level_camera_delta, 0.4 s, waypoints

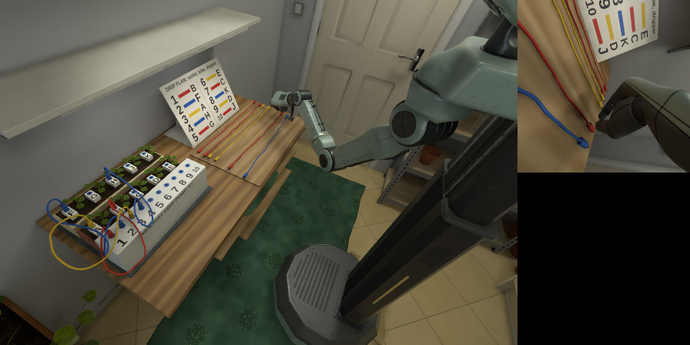R 186 756 1236, 21 79 58, -88 -11 46, 0, tips 20 45 149, 22 67 150, 8 52 89, -14 48 80. Base. Camera 1613, 6 72 69, 100 -9 0

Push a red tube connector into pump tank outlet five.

R499529514501501500500t500500500i500500500m500500500r500500499 B500500500
